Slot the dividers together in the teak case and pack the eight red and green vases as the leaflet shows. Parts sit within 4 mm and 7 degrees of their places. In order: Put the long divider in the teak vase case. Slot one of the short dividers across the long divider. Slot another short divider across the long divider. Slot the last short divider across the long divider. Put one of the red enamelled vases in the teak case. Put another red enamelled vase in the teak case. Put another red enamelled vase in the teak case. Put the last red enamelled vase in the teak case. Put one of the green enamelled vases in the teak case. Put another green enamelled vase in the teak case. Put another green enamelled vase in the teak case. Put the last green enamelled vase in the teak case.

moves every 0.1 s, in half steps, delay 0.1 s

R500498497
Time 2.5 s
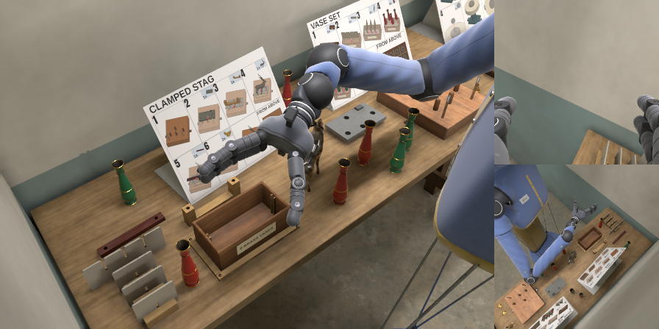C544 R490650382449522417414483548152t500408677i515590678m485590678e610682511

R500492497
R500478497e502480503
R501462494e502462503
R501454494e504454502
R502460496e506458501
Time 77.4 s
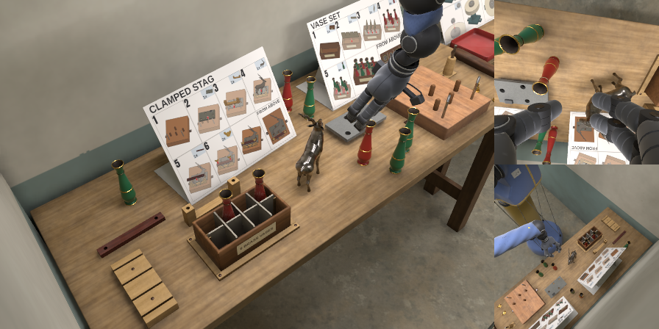C544 R564680473477594527424500435037t500469676i515529678m485529678e656554516

R533546563504510502500e588556491
R516542538
R505532514501502502500
R500516500
hold
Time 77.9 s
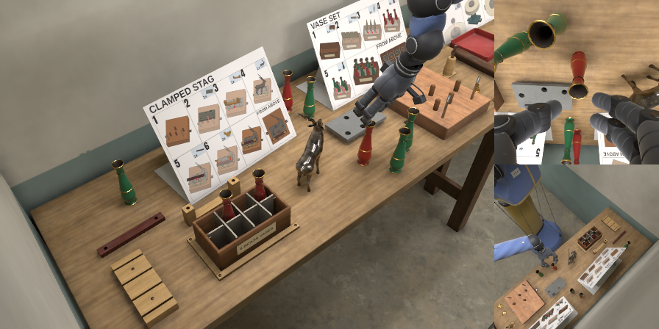C544 R571690488478593530419500441037t500469676i515529678m485529678e673564514

hold
hold
R501508494
R501522494
R499530496
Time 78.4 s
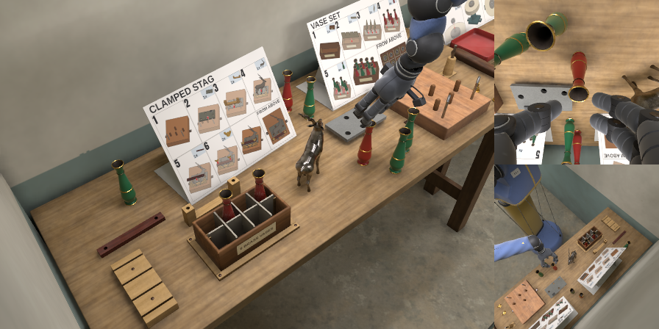C544 R571692488478593530419500441037t500469676i515529678m485529678e674565514

R499532498t500503500i500497500m500496500
R500528497t500511500i500489500m500489500
R501522494m500489500
R501510494t500511500i500489500m500488500
Rt500501500i500499500m500499500
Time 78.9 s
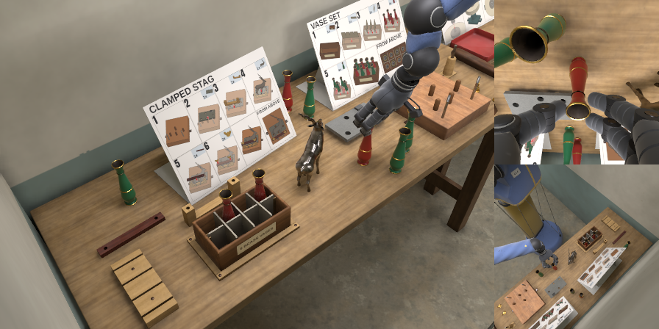C544 R571700488478593530419500441025t500475676i515524678m485523678e672569515

Rt500501499i500500499m500499499
Rt500505497i500498498m500497497
Rt500506497i500496498
Rt500507498i500495499m500495499
Rm500495499
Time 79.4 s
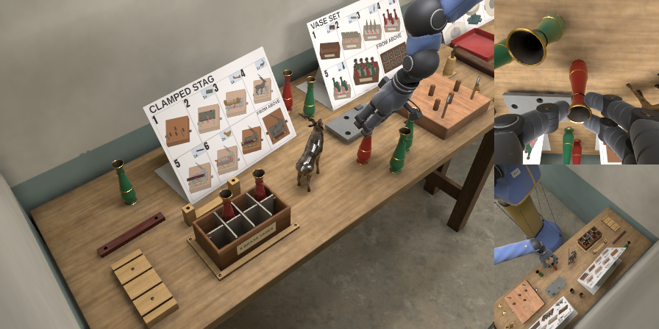C544 R571701487478593530419500441015t500481675i515519677m485518677e672569515

hold
Ri500495498m500494498
Rt500506498
R500486497
R500466497e509480498
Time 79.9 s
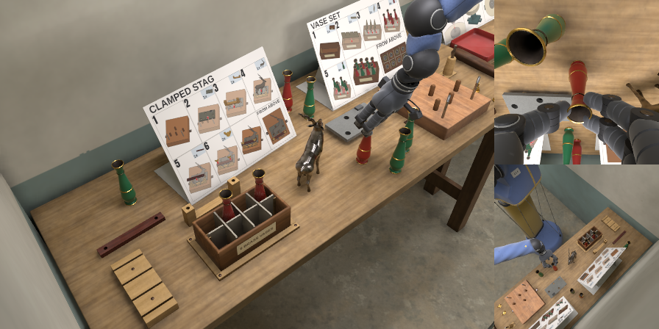C544 R571701487478593530419500441014t500481676i515518677m485518677e672569515

R496442488e506472501
R487416470500496497500e490468500
R473406448500492497500e462460506
R455414424498488497500e426456508
R440424410496484495500e398458507
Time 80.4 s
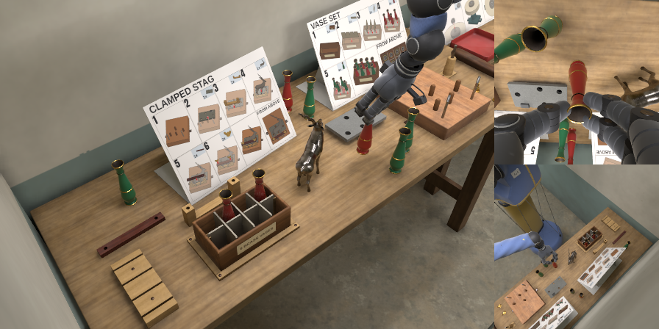C544 R569686482477593529421500439014t500481676i515518677m485518677e669562515

R431436402498482494500e377458503
R424444402499482496500e369458496
R419448406498482497500e373458488
R416452408496482495500e376462481
R410456410498480497500e378466474
